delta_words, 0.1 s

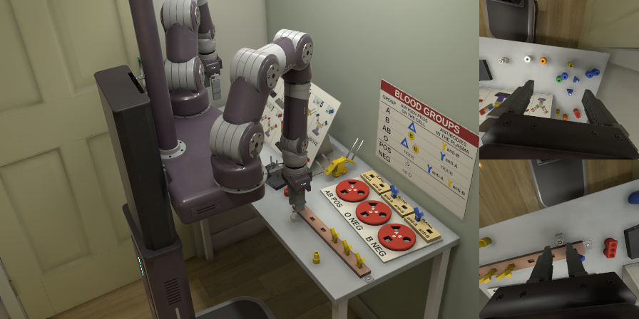R 80 1097 1283, 1 100 0, -38 0 93, 28. L -180 964 1780, 0 100 0, -40 0 91, 94. Base. Camera 1164, -5 58 81, 100 8 0

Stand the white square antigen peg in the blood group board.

R left 4 down 10 away 2 tipaway 0 L right 1 B500500500
